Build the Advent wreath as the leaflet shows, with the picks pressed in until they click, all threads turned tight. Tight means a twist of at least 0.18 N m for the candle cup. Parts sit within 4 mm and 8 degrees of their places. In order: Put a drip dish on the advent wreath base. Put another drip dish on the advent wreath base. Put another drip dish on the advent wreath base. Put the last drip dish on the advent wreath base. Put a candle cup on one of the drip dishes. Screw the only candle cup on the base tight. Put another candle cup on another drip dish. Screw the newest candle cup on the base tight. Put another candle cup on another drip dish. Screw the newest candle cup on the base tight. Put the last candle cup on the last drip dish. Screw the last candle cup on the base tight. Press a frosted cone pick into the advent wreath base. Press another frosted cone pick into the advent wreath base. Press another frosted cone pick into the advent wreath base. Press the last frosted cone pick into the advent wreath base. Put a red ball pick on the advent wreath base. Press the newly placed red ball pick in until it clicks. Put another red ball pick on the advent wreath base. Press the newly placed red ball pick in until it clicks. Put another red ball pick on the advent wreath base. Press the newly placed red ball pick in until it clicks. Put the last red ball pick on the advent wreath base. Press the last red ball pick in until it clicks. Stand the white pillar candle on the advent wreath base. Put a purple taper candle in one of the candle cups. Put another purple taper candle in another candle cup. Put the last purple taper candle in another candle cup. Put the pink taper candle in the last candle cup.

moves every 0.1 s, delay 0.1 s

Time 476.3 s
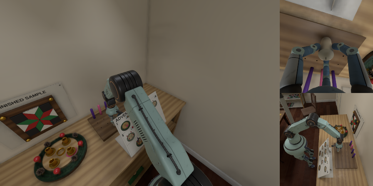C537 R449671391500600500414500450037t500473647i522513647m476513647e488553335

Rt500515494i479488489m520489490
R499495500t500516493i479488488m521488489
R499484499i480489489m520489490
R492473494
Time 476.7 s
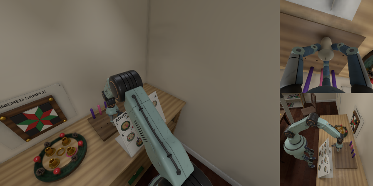C537 R449669390500600500414500450034t500475646i521512646m478512646e488553334

R481464486i480489490
R469466477
R458473469
R452482465
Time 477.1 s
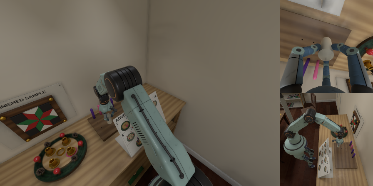C537 R437655381500600500414500450034t500475646i521512646m478512646e485545326

R449488463
R448493462
R449496462
R449497462
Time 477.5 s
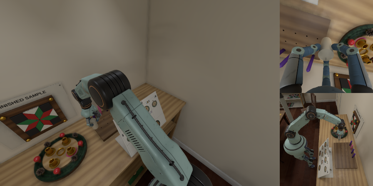C537 R417651367500600501414501450034t500475646i521512646m478512646e478546319

R449497463
R449498462
R449498462499501501500
R449501462
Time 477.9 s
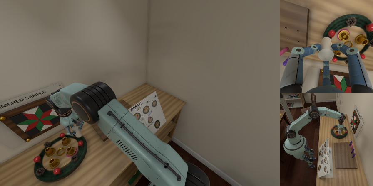C537 R395650350501600500413501450034t500475646i521512646m478512646e467553312

R450505464
R455512467
R466520474
R478525484
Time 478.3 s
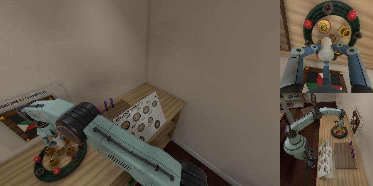C537 R375653335501600500413500450034t500475646i521512646m478512646e455568305

R490524494
R498517499
R500508500
hold
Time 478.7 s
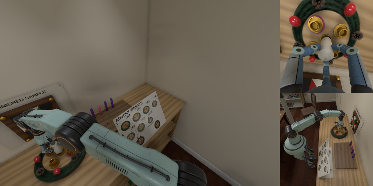C537 R371662332500600500413500451034t500475646i521512646m478512646e450579303

hold
hold
R501500501
R502502501
R502503501
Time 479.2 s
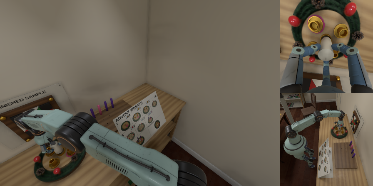C537 R371663332500600500413500451034t500475646i521512646m478512646e450579303

R501503500
R500503500
hold
R500501500
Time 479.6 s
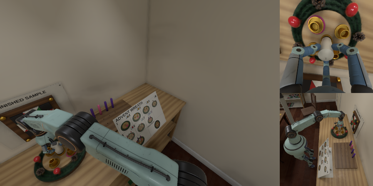C537 R371664332500600500413500451034t500475646i521512646m478512646e450579303

R500501500
R500502500
R500502500
R500502500
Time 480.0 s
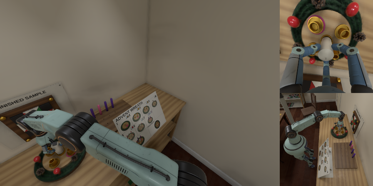C537 R371665332500600500413500451034t500475646i521512646m478512646e450579303

hold
R500502500
R500504500
R500506500
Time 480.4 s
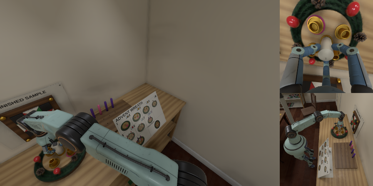C537 R371665332500600500413500451034t500475646i521512646m478512646e450580303

R500507500
R500508500
R500509500
R500508500
